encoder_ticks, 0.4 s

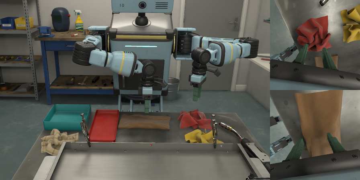R joints 116 7 -104 110 -92 76 13, 345 36 74, 1 0 -100, 100 0 1, 68. L joints 118 69 -96 136 -88 88 -51, 348 282 139, 0 0 -100, 89 -46 0, 40. Torso joints 447. Base. Camera 1607 13 659, -93 -3 -36, -3 100 1
3366,2122,863,3304,1007,2910,2200,68,3396,2833,955,3591,1041,3052,1471,40,447,0,0,2048

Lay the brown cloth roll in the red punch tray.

3362,2129,870,3228,1024,2917,2116,98,3396,2833,955,3591,1041,3052,1471,40,446,0,0,2048
